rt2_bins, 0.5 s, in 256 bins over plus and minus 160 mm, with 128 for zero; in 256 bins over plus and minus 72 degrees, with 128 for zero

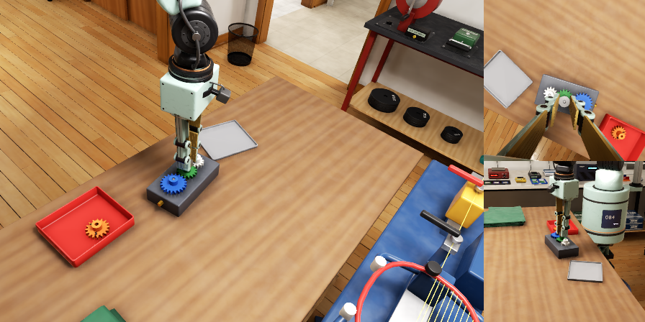R 547 -408 106, 0 0 -100, -94 -34 0, 27. Camera 73 -873 736, 61 39 -68, 64 -76 13

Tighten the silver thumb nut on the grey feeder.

0 128 128 128 128 128 102 255
